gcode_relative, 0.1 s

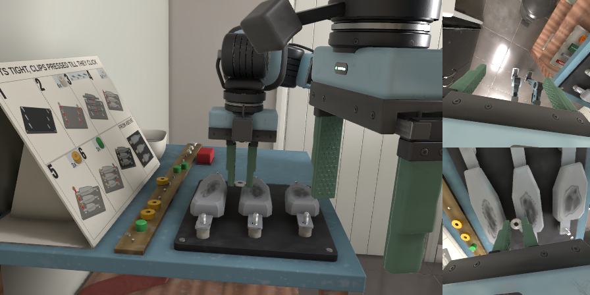R 500 -170 77, 0 -1 -100, -97 24 0, 21. L 492 207 182, 0 0 -100, 0 -100 0, 110. Base. Camera 640 464 303, -16 -95 -25, -99 15 3

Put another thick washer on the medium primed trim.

T1 G91 G1 X-2.2 Y21.3 Z-0.7 A0.0 B0.0 C0.0 S0.0
